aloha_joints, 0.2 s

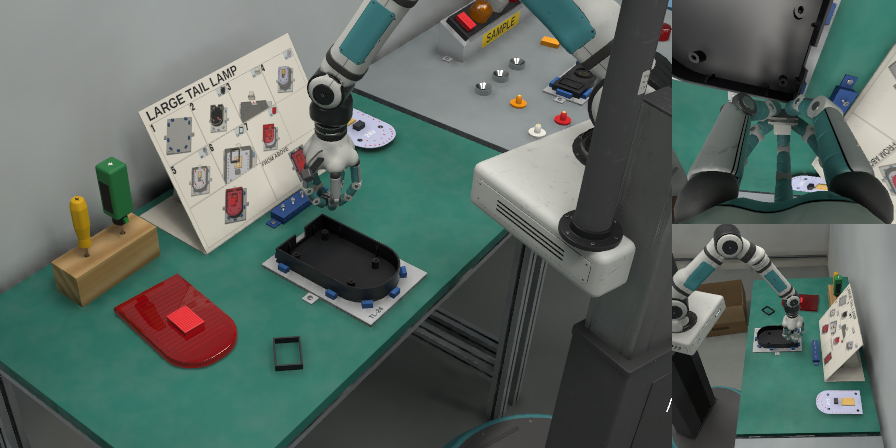R joints -33 43 108 -2 29 57, 483 275 94, 1 -1 -100, 93 -37 2, 24, tips 0 -19 146, 16 -6 146, 8 14 146, -14 19 147, -18 -6 146. Torso joints 780. Base. Camera -697 1049 1140, 65 -44 -62, -55 -84 2
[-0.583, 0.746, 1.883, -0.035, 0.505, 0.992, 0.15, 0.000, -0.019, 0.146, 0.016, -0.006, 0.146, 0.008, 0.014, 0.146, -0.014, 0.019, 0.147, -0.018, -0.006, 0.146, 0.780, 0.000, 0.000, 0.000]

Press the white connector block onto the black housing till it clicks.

[-0.614, 0.762, 1.850, -0.043, 0.519, 0.710, 0.06, -0.001, -0.010, 0.141, 0.007, 0.006, 0.140, 0.004, 0.000, 0.138, -0.006, 0.001, 0.137, -0.004, -0.003, 0.139, 0.780, 0.000, 0.000, 0.000]
